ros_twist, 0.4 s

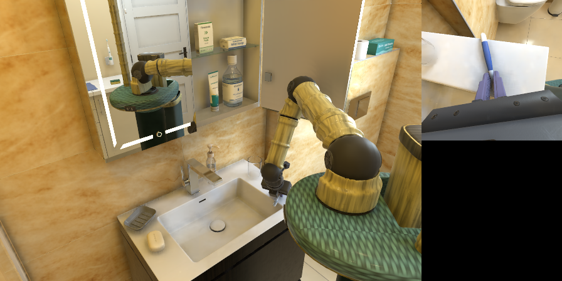R 176 -413 16, -21 -52 -83, -93 37 0, 9. Camera 282 616 809, 16 -87 -46, -99 -15 -5

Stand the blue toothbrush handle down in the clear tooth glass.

twist: {linear: {x: -0.002, y: 0.002, z: 0.023}, angular: {x: 0.00, y: 0.00, z: 0.00}}
gripper: {position: 0.007}
